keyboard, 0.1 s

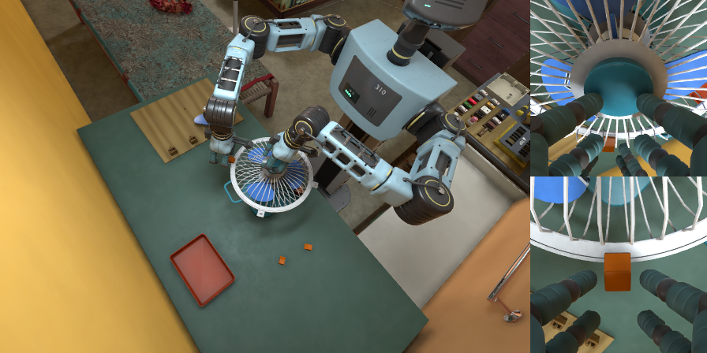R -52 742 426, 0 100 0, -25 0 -97, 31, tips 18 -24 131, 19 24 131, -19 23 131, -19 -23 131. L 94 684 387, -31 95 5, -15 0 -99, 24, tips 18 21 131, 19 -19 130, -19 -20 131, -19 20 131. Base. Camera 971, 10 89 43, 99 -11 0

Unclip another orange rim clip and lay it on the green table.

-
